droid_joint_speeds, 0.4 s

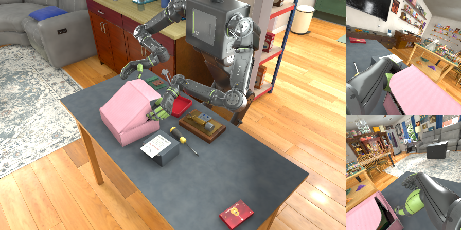R joints 39 44 -80 130 -23 -99 153, 459 -165 150, 77 31 -56, 46 -88 13, 63, tips 15 8 124, 21 86 125, 4 86 126, -12 86 121, -27 88 109. L joints 38 28 -77 109 -28 -95 156, 516 109 113, 82 -28 -50, -39 -91 -14, 0, tips 15 -39 124, 22 -55 126, 4 -52 125, -12 -49 122, -28 -50 109. Torso joints 465. Base. Camera 989 917 898, -46 -61 -65, -79 61 -1

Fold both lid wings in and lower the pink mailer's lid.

[0.67, 0.19, 0.26, 0.17, 1.37, 0.25, -1.08, 0.35, 0.000, 0.000, 0.000, 0.000, 0.000, 0.000, 0.000, 0.000, 0.000, 0.000, 0.000, 0.000, 0.000, 0.000, 0.000, 0.00, 0.00, 0.00, 0.00, 0.00, 0.00, 0.00, 1.00, 0.000, 0.000, 0.000, 0.000, 0.000, 0.000, 0.000, 0.000, 0.000, 0.000, 0.000, 0.000, 0.000, 0.000, 0.000, -0.002, 0.000, 0.000, 0.000]
